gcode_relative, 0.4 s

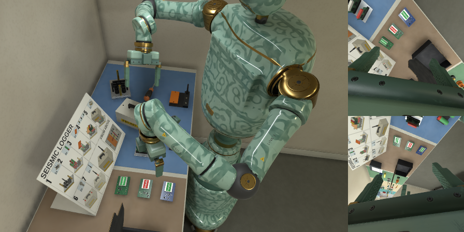R 390 -125 393, 24 47 -85, -97 1 -26, 110. L 457 166 336, 0 0 -100, 0 100 0, 110. Base. Camera 596 579 1040, -29 -59 -75, -92 40 5

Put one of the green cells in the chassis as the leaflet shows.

T2 G91 G1 X-21.2 Y-20.6 Z-24.0 A0.0 B0.0 C-3.7 S77.0
